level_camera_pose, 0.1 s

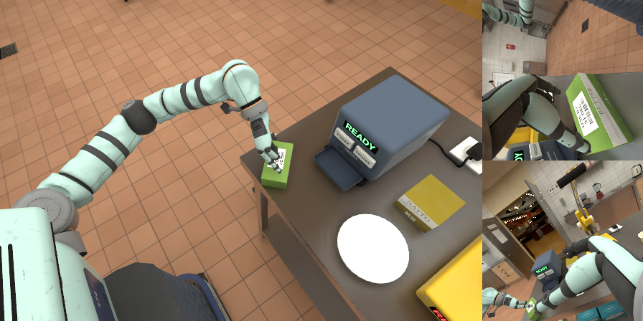R 54 324 -99, -17 20 97, 99 0 17, 81, tips 13 -10 103, 18 89 104, 3 90 105. L 40 577 350, 49 87 -1, -4 3 100, 61, tips 13 10 103, 13 -89 104, 5 -37 62. Camera 647, -7 86 50, 100 8 0
R514581225483520597599500517081t500500500i500500500m500500500 L510644338549587499496503600061t500500500i500500500m500500500

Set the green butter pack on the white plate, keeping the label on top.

L510644338549587507477506597061
